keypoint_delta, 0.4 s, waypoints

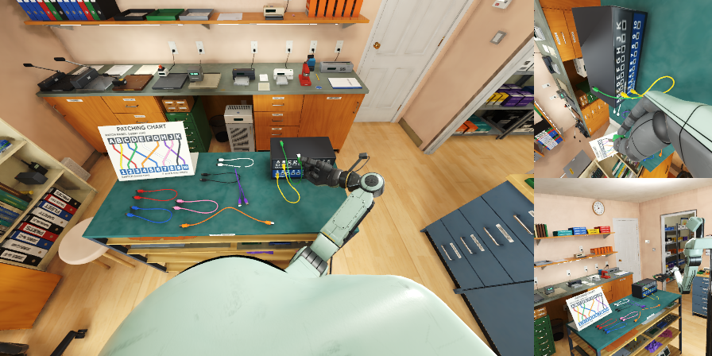R 147 533 503, -87 -27 41, -12 93 35, 0, tips 20 44 148, 21 70 150, 8 54 76, -14 52 68. Base. Head -31 52. Camera 1676, 0 79 62, 100 0 0

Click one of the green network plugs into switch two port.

R527579488505517525507527523t500513496i502487495m500500501r500500500 B500500500
